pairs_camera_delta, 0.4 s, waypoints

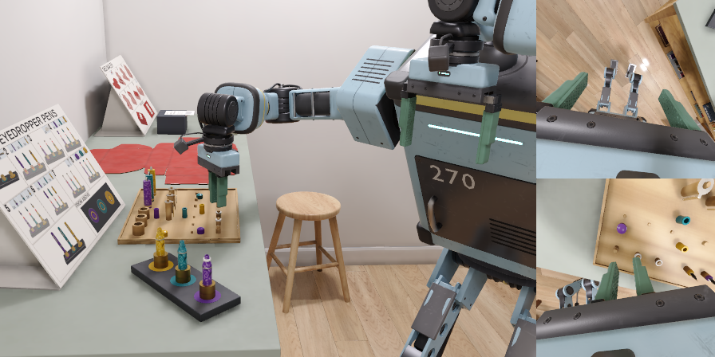R -115 48 1232, -3 95 31, -57 -27 78, 23. L 254 -48 784, -2 95 32, -71 -24 66, 110. Base. Camera 526, 2 -95 -32

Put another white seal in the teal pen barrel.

R: position x=-2 y=+19 z=+32 rotation rx=+0.6 ry=+0.2 rz=+0.1 | L: position x=+0 y=+0 z=+0 | base forward=+0 left=+0 turn_left=+0.0
